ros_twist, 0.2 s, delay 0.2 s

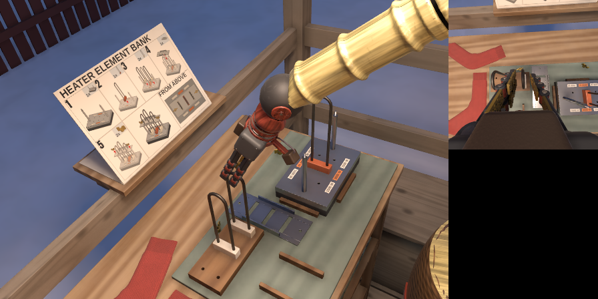R 621 -7 267, 45 -10 -89, -22 -97 0, 34. Camera 321 606 936, 35 -67 -66, -92 -37 -12

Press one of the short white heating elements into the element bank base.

twist: {linear: {x: 0.030, y: -0.007, z: -0.060}, angular: {x: 0.00, y: 0.00, z: 0.00}}
gripper: {position: 0.034}
